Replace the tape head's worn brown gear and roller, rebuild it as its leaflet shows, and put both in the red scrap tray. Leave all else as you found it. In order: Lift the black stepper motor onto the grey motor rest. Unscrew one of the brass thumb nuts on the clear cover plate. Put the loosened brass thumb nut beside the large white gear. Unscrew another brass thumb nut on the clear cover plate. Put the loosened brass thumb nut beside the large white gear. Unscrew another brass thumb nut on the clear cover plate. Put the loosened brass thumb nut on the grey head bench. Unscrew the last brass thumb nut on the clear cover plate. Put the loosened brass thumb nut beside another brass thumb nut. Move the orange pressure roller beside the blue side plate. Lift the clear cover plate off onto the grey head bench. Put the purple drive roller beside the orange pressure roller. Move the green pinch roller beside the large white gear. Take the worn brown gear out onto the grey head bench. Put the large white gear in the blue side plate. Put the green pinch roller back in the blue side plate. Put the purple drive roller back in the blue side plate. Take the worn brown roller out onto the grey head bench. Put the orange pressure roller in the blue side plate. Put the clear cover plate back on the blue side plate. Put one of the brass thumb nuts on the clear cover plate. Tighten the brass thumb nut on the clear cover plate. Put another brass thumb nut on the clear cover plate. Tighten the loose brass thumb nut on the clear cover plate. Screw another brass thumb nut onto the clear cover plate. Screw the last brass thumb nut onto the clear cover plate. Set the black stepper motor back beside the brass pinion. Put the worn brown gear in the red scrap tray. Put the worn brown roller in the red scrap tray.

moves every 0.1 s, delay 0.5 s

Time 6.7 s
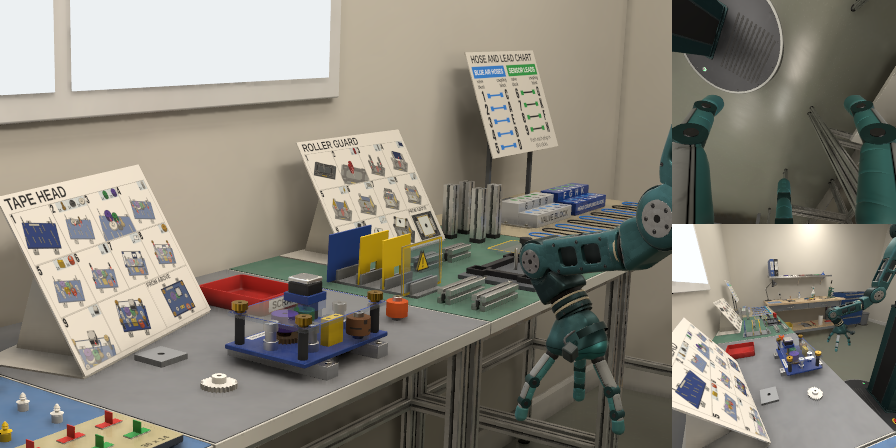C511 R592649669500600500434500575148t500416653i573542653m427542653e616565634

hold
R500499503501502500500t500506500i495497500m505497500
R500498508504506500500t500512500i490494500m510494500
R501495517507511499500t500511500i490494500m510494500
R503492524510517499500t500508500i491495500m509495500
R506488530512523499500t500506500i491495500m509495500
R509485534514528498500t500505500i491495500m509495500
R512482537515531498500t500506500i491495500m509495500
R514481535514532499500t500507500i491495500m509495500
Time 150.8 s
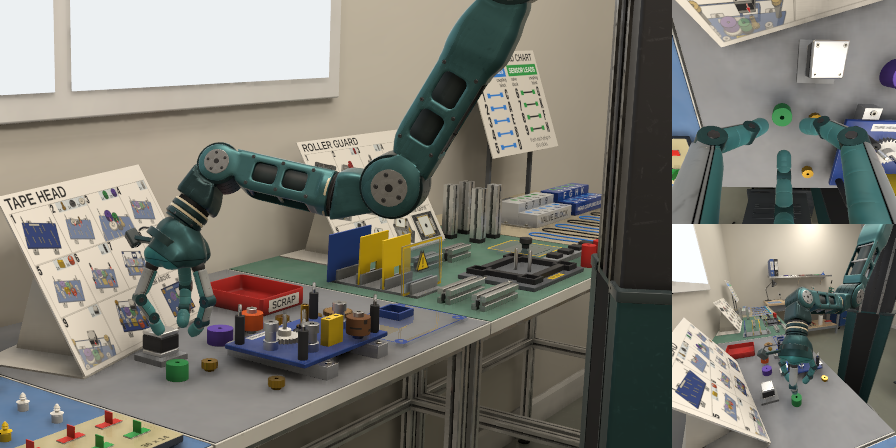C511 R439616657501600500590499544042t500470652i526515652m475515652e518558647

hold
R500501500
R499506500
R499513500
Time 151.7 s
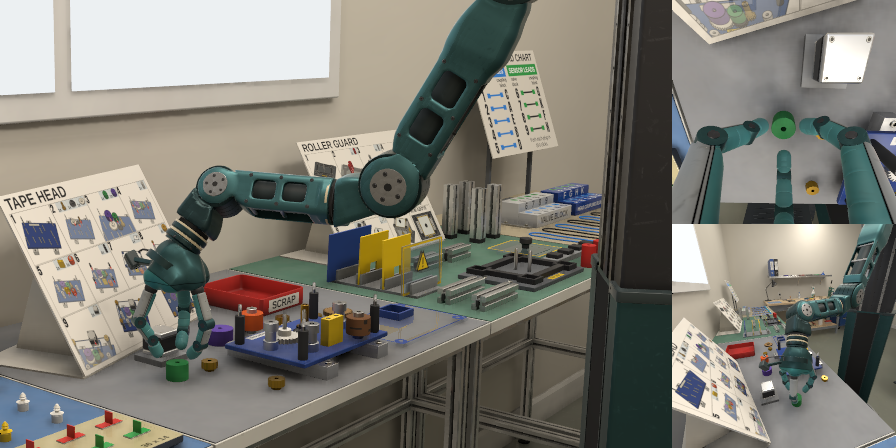C511 R439624657500600500590500544042t500470652i526515652m475515652e518558647

hold
hold
hold
Rt500503500i498499500m502499500
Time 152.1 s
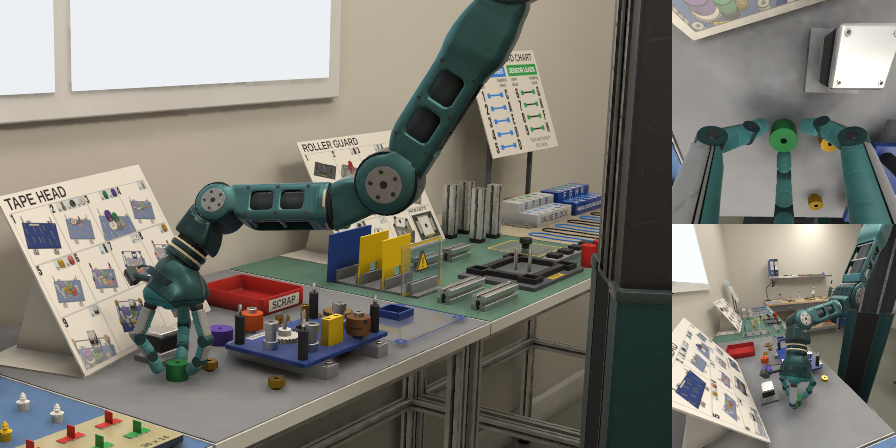C511 R439630657500600500590500544042t500470652i526515652m475515652e516557648

Rt500508500i493496500m506496500
Rt500506500i495497500m505497500
Rt500504499i495497499m505497499
Rt500506497i491495496m509495496
Rt500507497m509495496
Rm509495496
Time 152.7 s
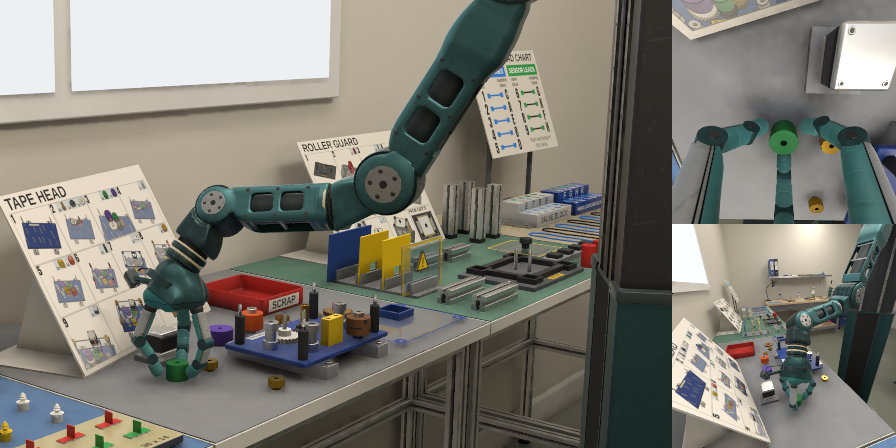C511 R439630657500600500590500544041t500471652i525515652m475514652e516557648

hold
hold
R500490500
R500479500
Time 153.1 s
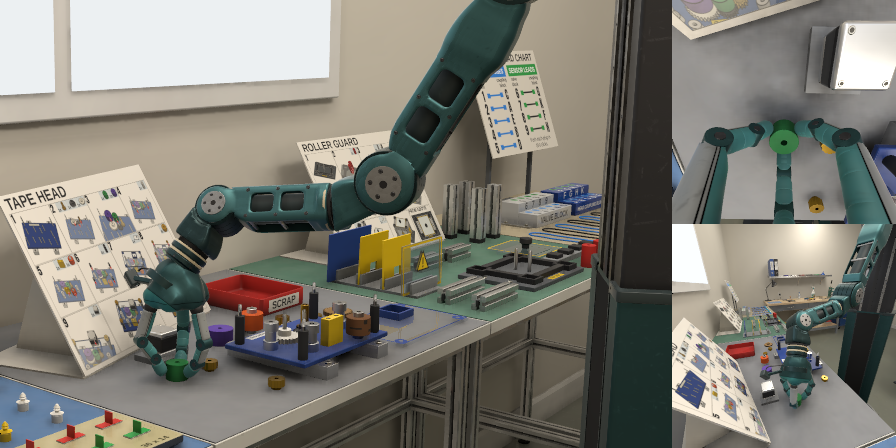C511 R439630657500600500590500544030t500477652i520511652m479512652e516557648

R503468502
R508463505500501500500
R515462511500505500500t500507497i492495496m510494496
R524466517500510499500t500508497i490494496m511493495
R533472524499515499500t500509497i489493495m512493495
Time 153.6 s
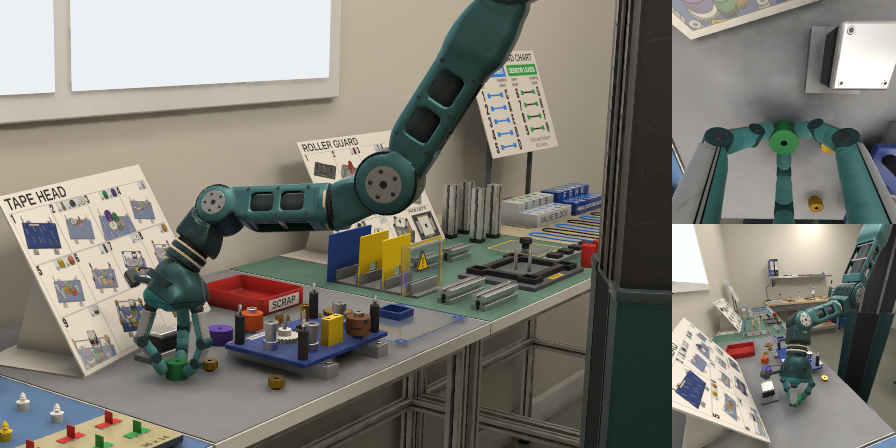C511 R439629657500600500590500544029t500477652i519511651m480512652e517557648

R540478528499517499500t500510496m513492494
R544481531500518500500
R544482531500518499500
R544483531500518499500
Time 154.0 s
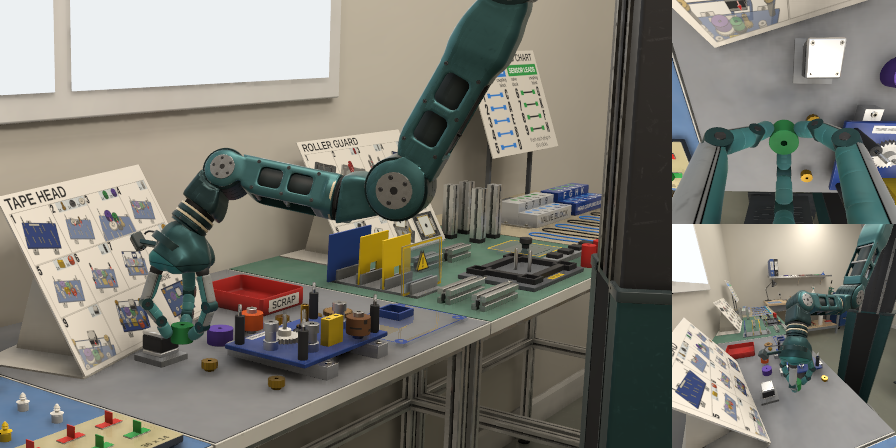C511 R441614659499600500591500541029t500477652i519511651m480512652e521559647

R543483532500518499500
R542485531500517499500
R539487529500517499500
R532496523501515499500
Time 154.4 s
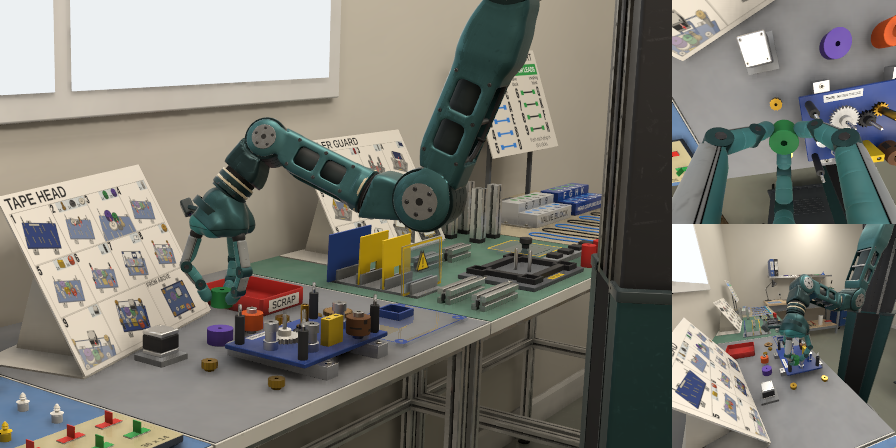C511 R456604671499600500598501520028t500478652i519511651m480511652e532563648

R524505517501511499500
R516516511500506499500
R510524507t500506498i493495497m508494497
R505527503
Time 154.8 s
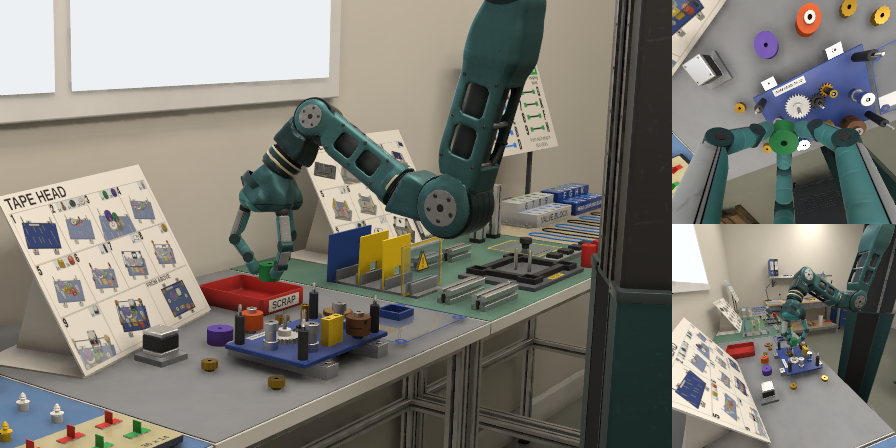C511 R474597685499600499600501494028t500478652i519511651m480511652e541565648

R501525502m509494496
R500520501m509494496
R500513500
R500506499
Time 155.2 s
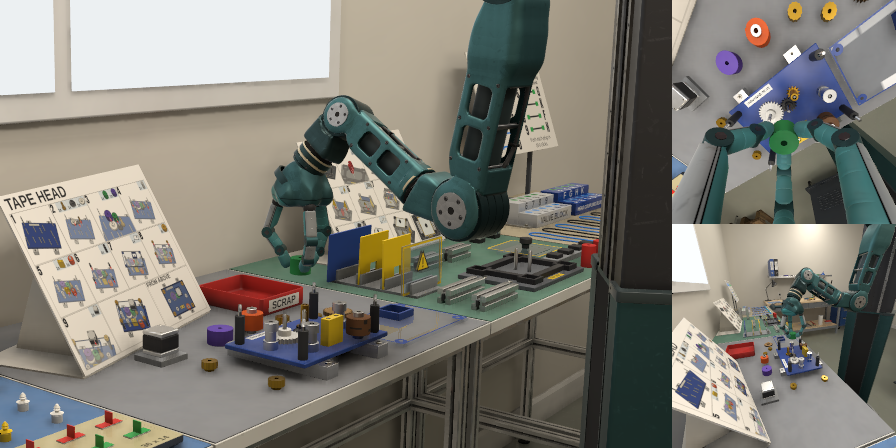C511 R484598693499600500598500478028t500478652i519511651m480511652e545566647

hold
R500500500
hold
hold
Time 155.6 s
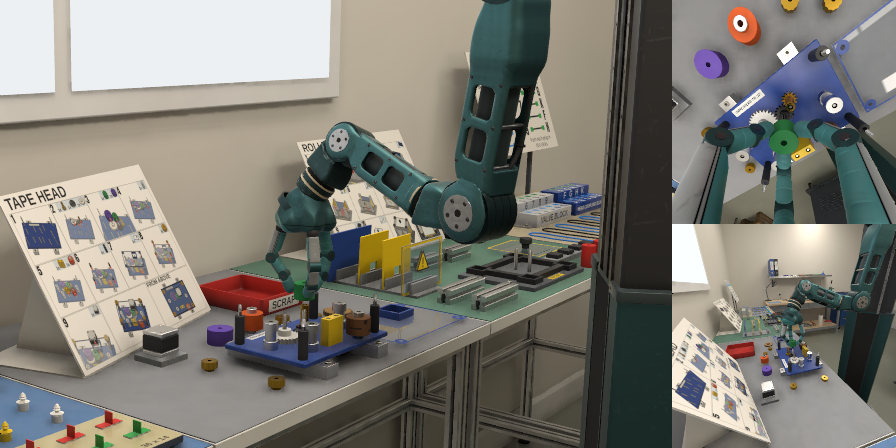C511 R485608694500600499598500478029t500478652i519511652m480512652e548566645

R500506500
R500513500
R501517500
R500516500
R500514500
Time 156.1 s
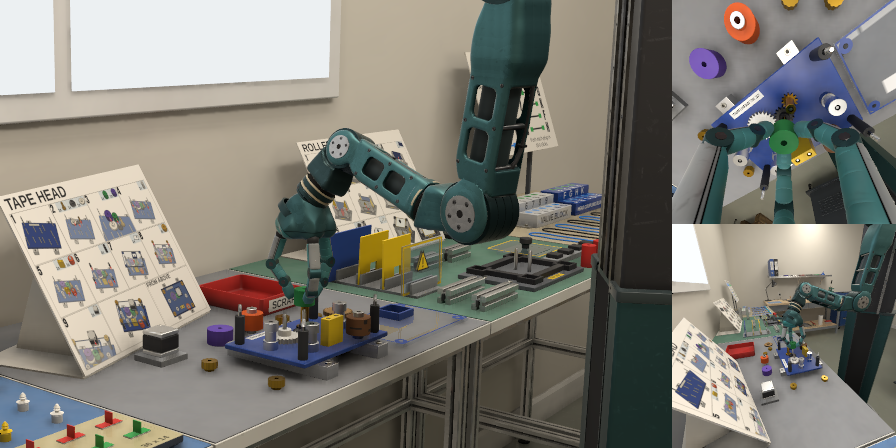C511 R486610694500600500598500478029t500478652i519511652m480512652e548566644

R500510499
R500506500
R500502500
Ri492495497m509493496
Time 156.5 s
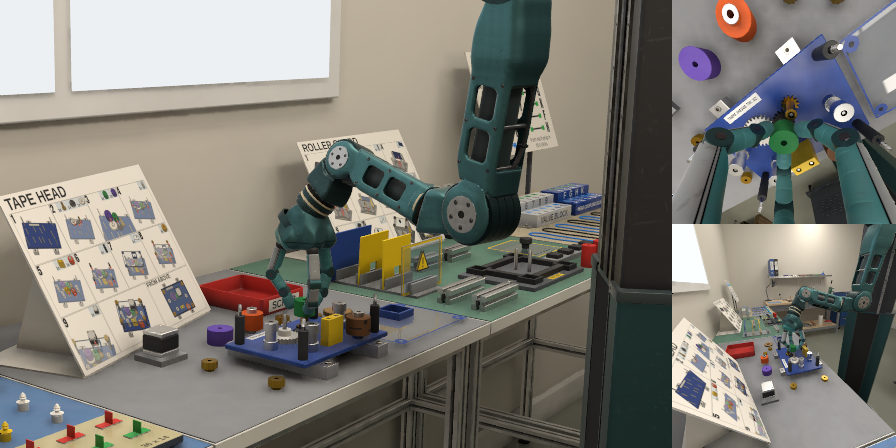C511 R486615694500600500598500478029t500478652i519511652m480512652e549566644

Rt500508497i491494496m511492495
Rt500506498i493495497m509494496
Rt500502499i497498499m503498499
Rt500499500i501500500m499500500
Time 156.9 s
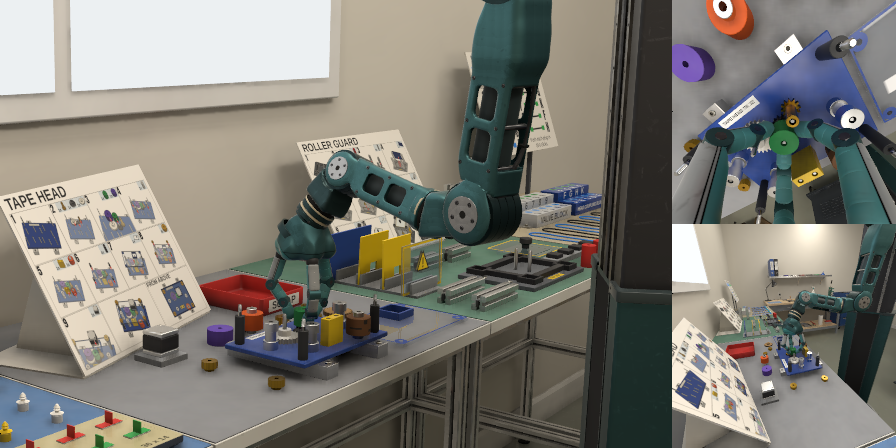C511 R485619694500600500598500478028t500478652i519511652m480512652e549566643

Rt500498500i501501500m499501500
Rt500498500i502501500m498501500
Rt500498500i502501500m498501500
R500500500t500496500i503502500m497502500
Ri503502500
Rt500497500i503502500m498501500
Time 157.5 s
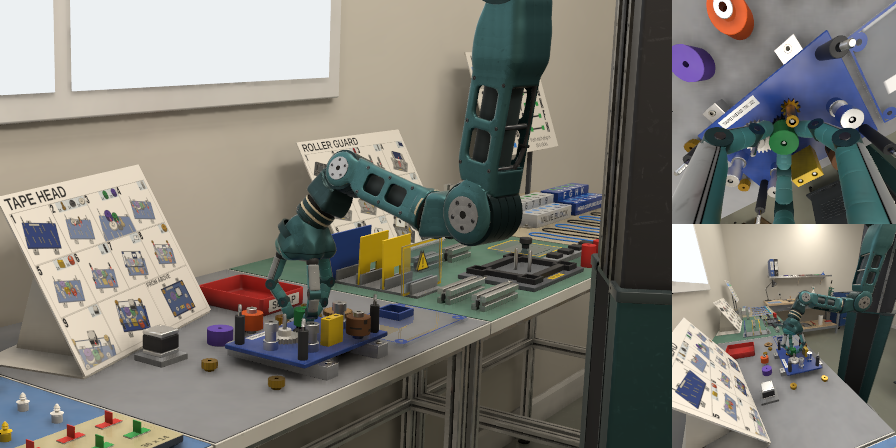C511 R486619694500600500598500478031t500476652i520512652m479512652e549566643

hold
Rm499501500
hold
hold
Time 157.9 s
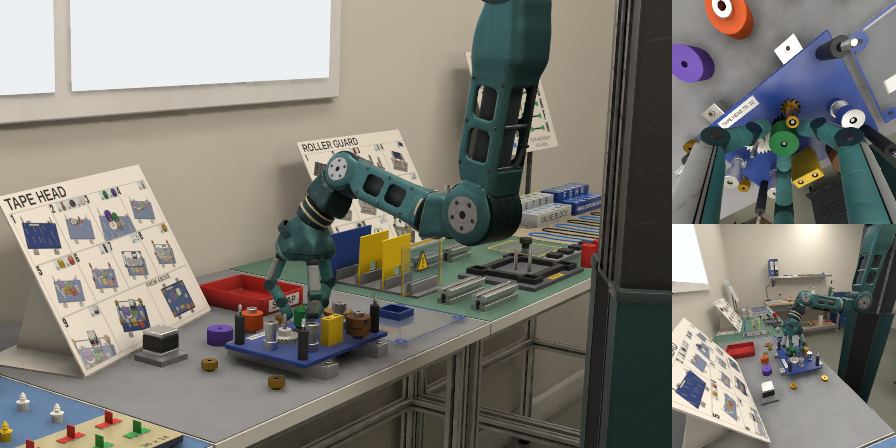C511 R486619694500600500598500478037t500473652i523513652m476514652e549566643

R500490500t500494500i505503500m495503500
R499480500
R493471502
R485470505
R471482511
R459499514
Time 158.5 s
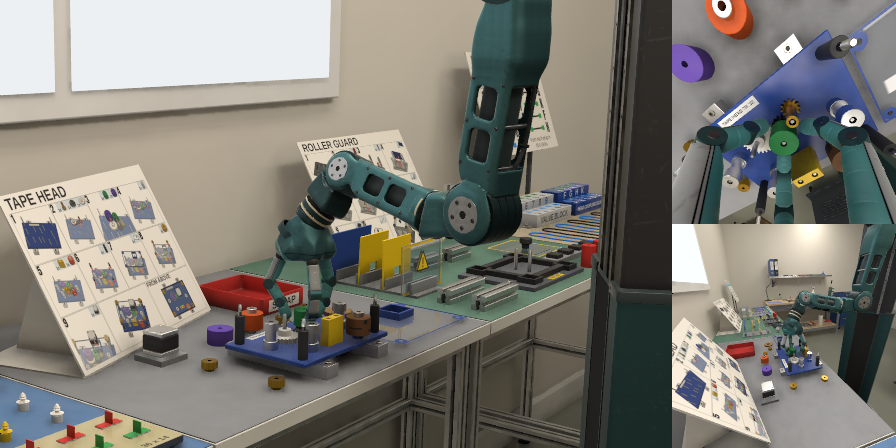C511 R486619694500600500598500478042t500471652i525515652m474515652e549566643

R452511516
R452517517
R455518515
R461517513
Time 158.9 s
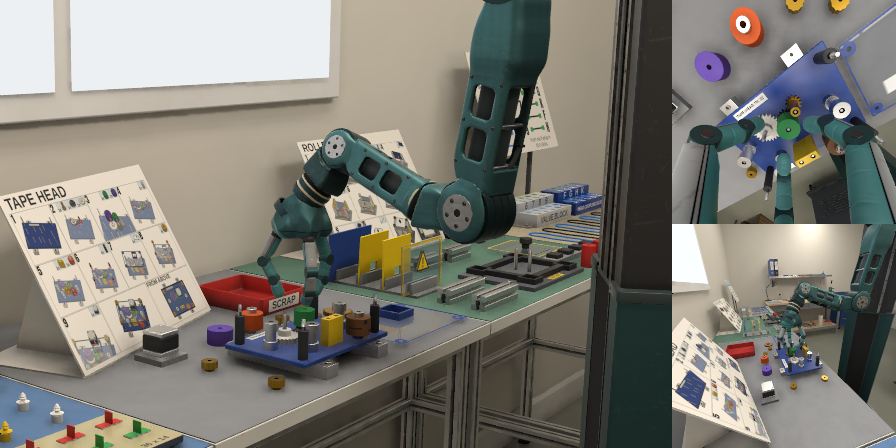C511 R483608695500600500598500478053t500465652i530517652m470517652e546566646

R471517510
R481519507
R491517503
R497512501
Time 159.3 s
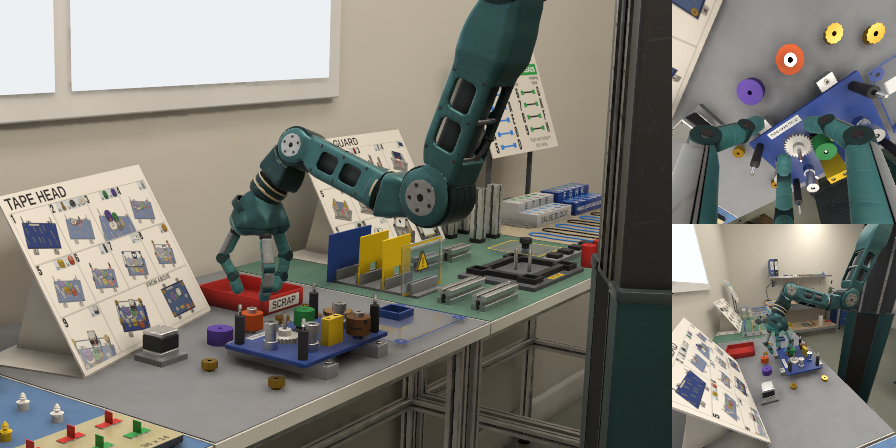C511 R464611700501600499598499478053t500465652i530517652m470518652e532562656

R500506500
hold
hold
hold
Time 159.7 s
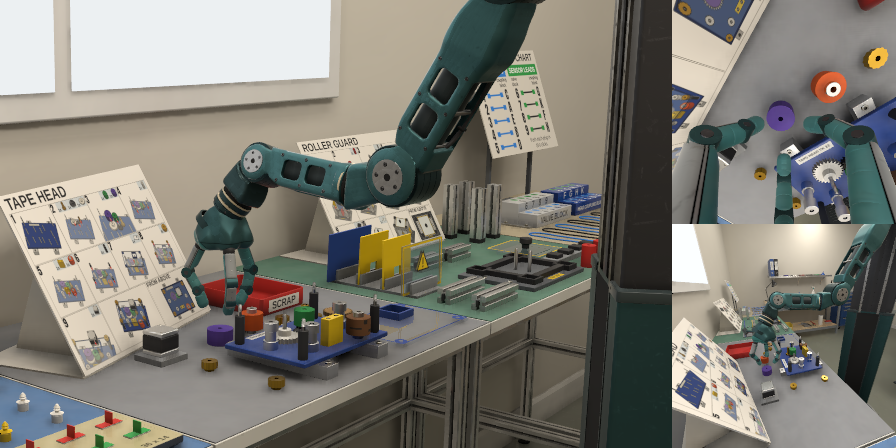C511 R451619704501600499598499478053t500465652i530517652m470518652e521556662

R500507501
R500514501
R500517501
R500515501
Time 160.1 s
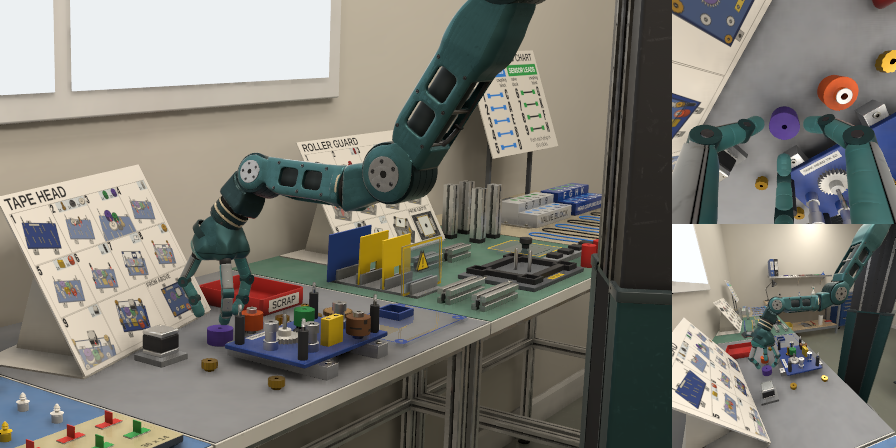C511 R450622704500600500598500478053t500465652i530517652m470518652e521555662

R500512500
R501509500
hold
R500501500
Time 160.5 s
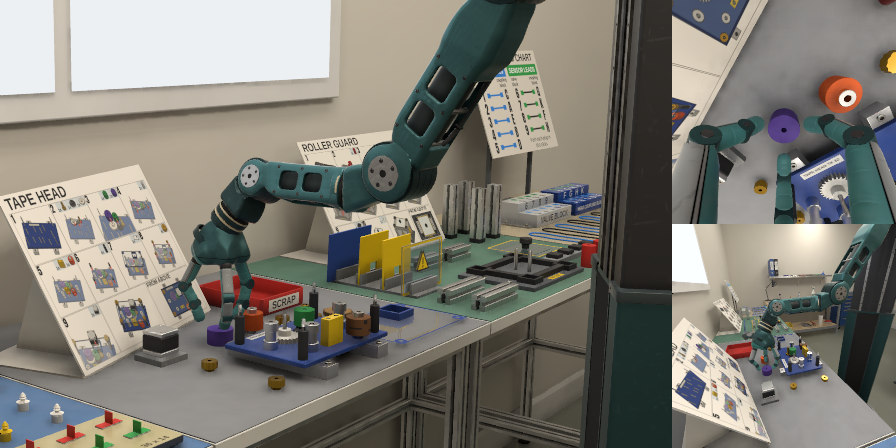C511 R450625704500600500598500478053t500465652i530517652m470518652e520555663

hold
hold
Rt500505500i496498500m504498500
Rt500510500i491495500m509495500
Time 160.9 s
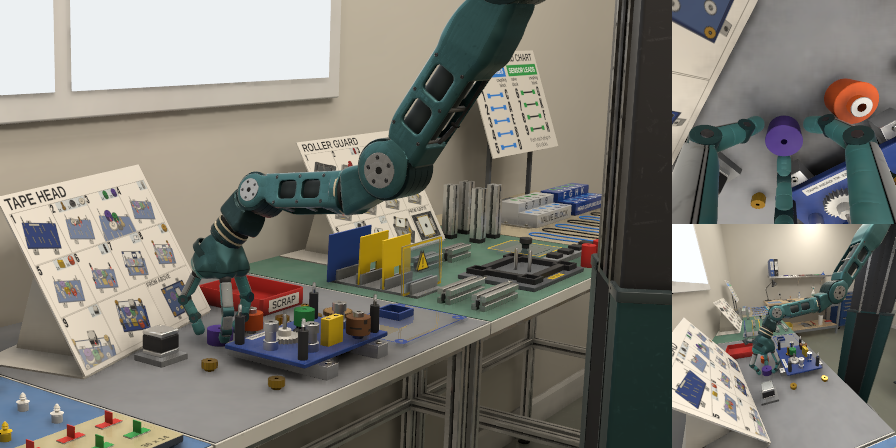C511 R450630705500600500598500478053t500465652i530517652m470518652e519554664

Rt500511500i491495500m510494500
Rt500502499i497498499m504498499
Rt500504498i494497497m507496497
Rt500508496i489494495m512493494
hold
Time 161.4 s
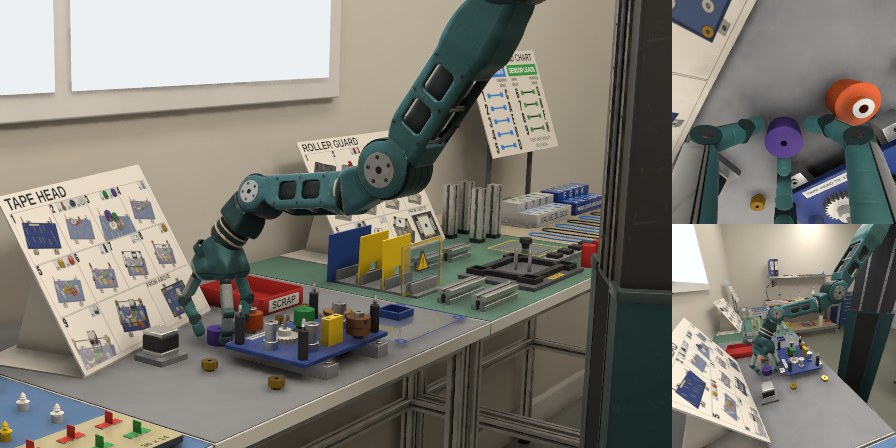C511 R450630705500600500598500478052t500466652i529517652m470517652e519554664

Rt500508497
hold
hold
R501490500
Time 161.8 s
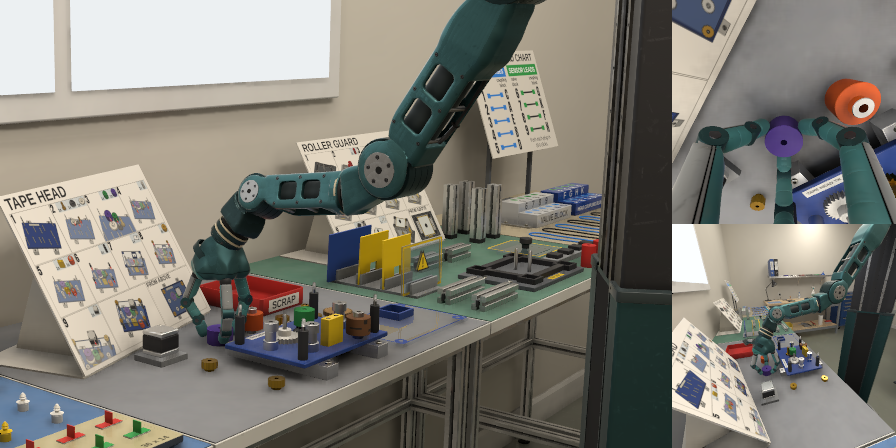C511 R450630705500600500598500478039t500472652i524514652m475514652e519554664

R502479499
R506470496501499500500
R510468492500497500500
R514471489500490500500
R517478488500484499500
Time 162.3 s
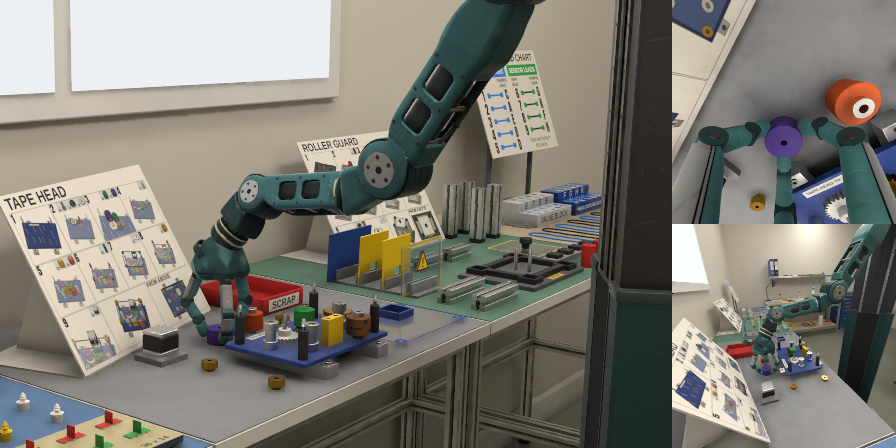C511 R450630705500600500598500478038t500473651i523514651m476514652e519554664

R519483486500481499500
R521486484499481499500
R523488483499481500500
R525488483499480500500
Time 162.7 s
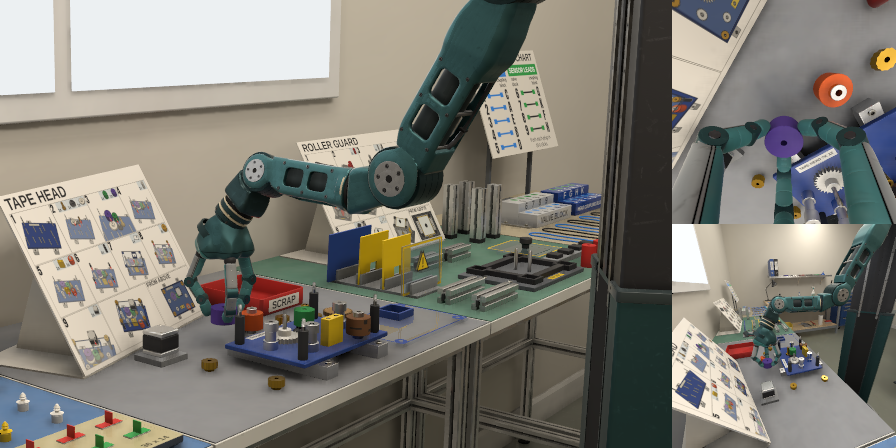C511 R453619703499600500598501480038t500473651i523513651m476514652e523557660

R525488482500480499500
R524488482500481499500
R521491484499482499500
R517496488499485500500
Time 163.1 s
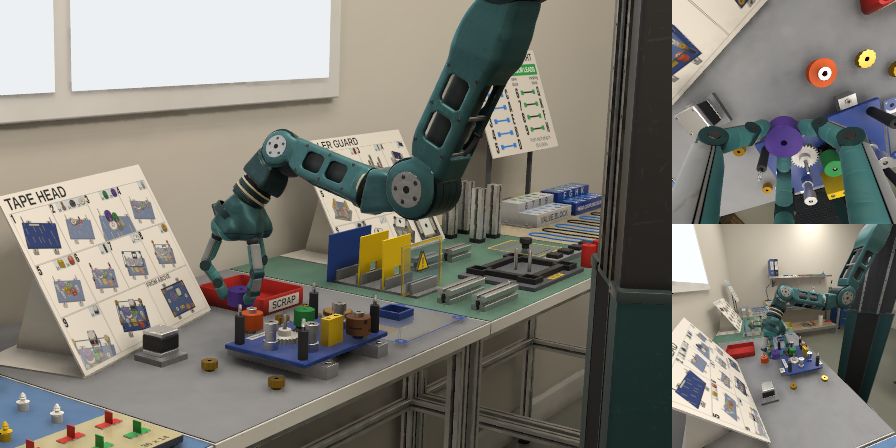C511 R461611698500600501600500504038t500473651i523513651m476514652e530560657

R513504491499489500500
R509510493499493499500
R505512496
R502510498
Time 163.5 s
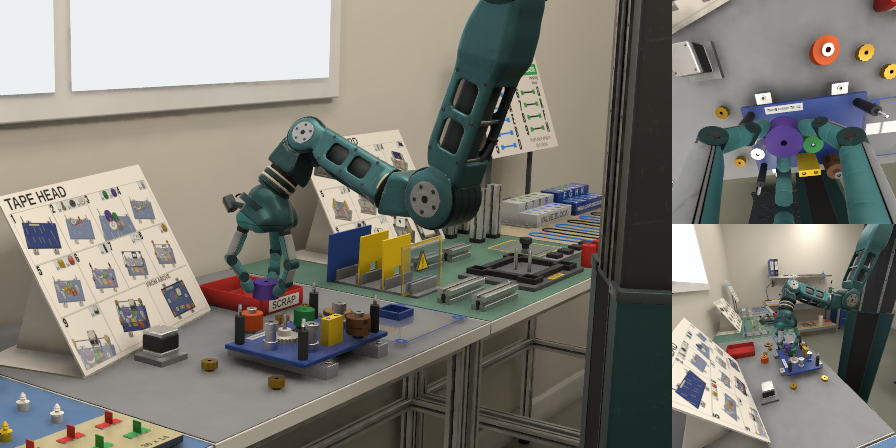C511 R471606691500600501595500532038t500473651i523513651m476514652e537563653

R501506499500500500500
hold
hold
hold
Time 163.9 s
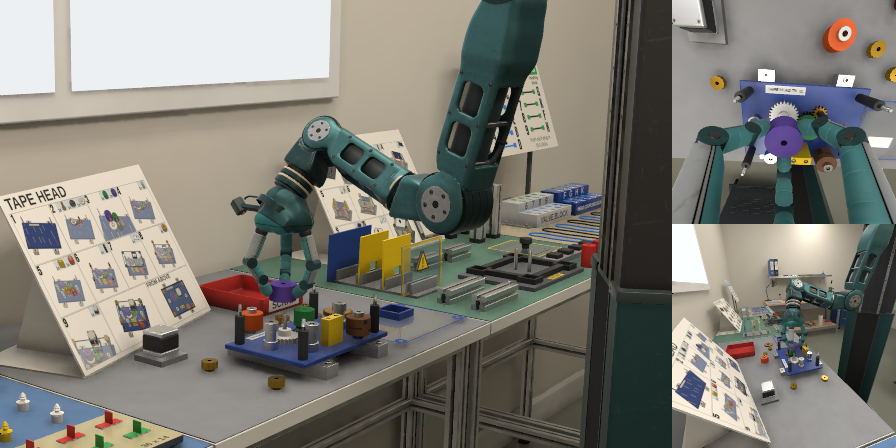C511 R477607687500600500588500548038t500473651i523513651m476514652e540564651

R500506501i490493496m511493495
R500513501i490493496m511493495
R500516500i490493496m511493495
R500516500i491493496m510492495
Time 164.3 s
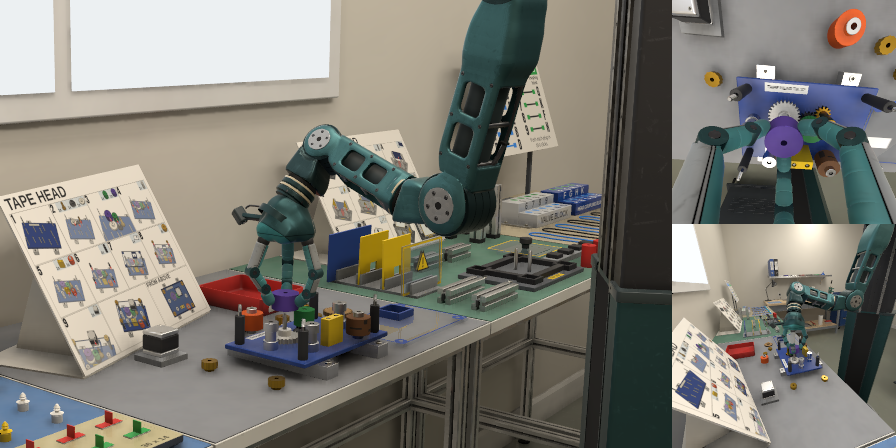C511 R478610686500600500587500548038t500473651i523513651m476514652e541565651

R500514500i491493496m510492495
R500511500i491493496m510492495
R500506500i491493496m510492495
Ri491493496m510492495
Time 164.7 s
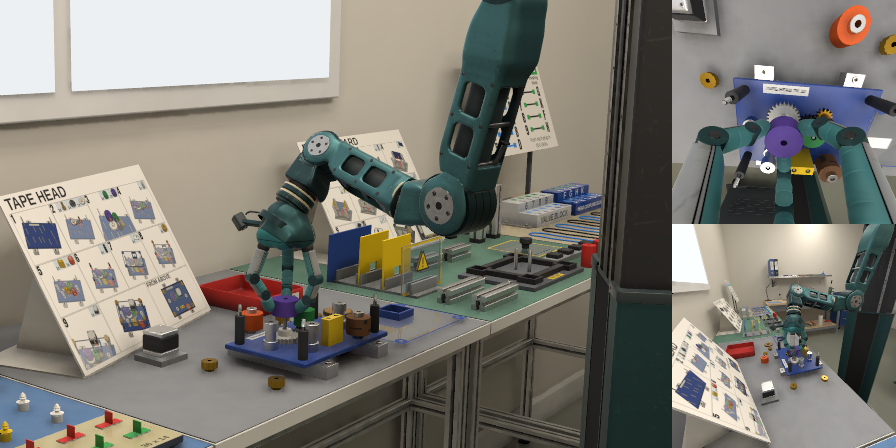C511 R478613686500600500588500548038t500473651i523513651m476514652e541565650

Ri491493496m510492496
Ri491493496m510492496
Rt500506498i493494497m508494497
Rt500502499i498498499m503498499
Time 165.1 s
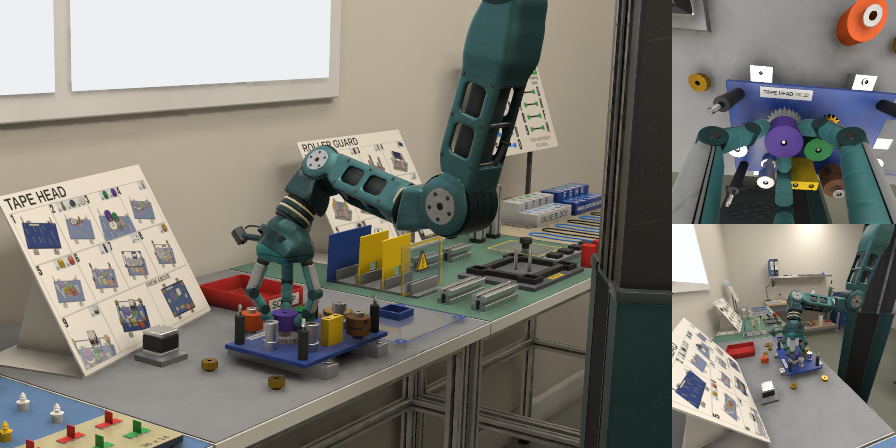C511 R478619686500600500587500548038t500473651i523513651m476514651e541565650

Rt500499500i501500500m499500500
Rt500499500i501501500
Rt500498500i501501500m499501500
Rt500498500i502501500m498501500
Rt500497500i503502500m497502500
hold
Rt500497500i503502500m498501500
Rt500498501i502501501m498501501
Rt500498501i502501501
hold
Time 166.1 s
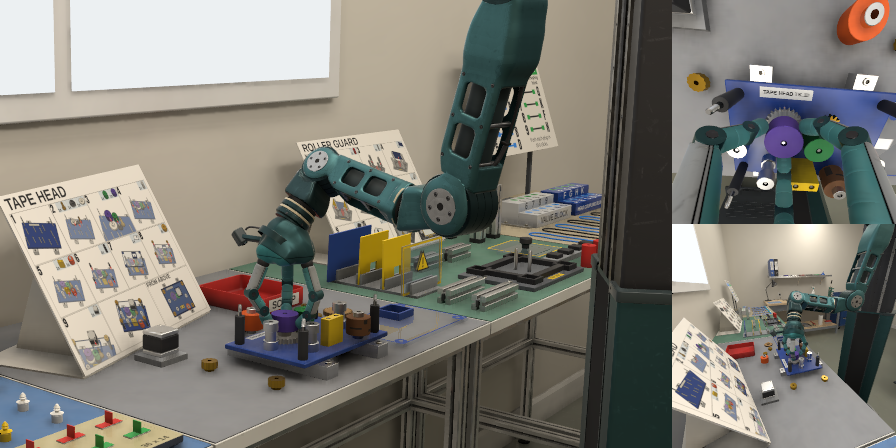C511 R478619686500600500587500548043t500470652i525515652m474515652e542565650

Rt500499500
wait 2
R500490500t500502499i497498499m503498499
R501480500t500506499i493496498m508496498
R505470500t500501500i498499500m502499500
R510466501500501500500t500504499i494497498m506497498
R512473502500507500500t500498501i503502501m497502501
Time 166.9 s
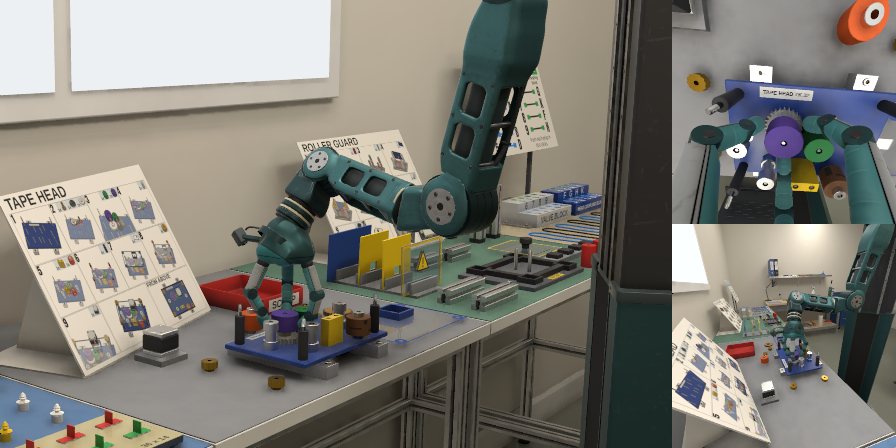C511 R478619686500600500587500548052t500465652i530517652m470517653e542565650

R512485501500513500500
R511492501500517499500
R511495502500519499500
R512496502500519500500
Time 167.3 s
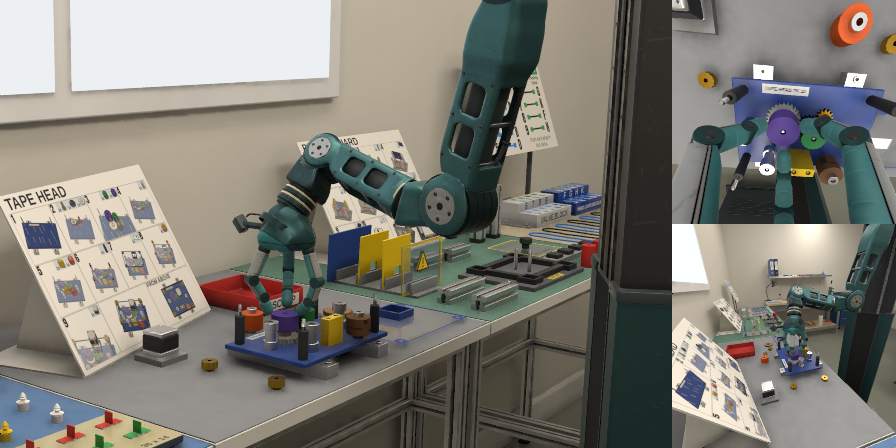C511 R479611687500600500587500548043t500469652i526515651m475514652e542565650

R514497502500518500500
R515498502500518500500
R516500502500519500500
R517501502500519500500
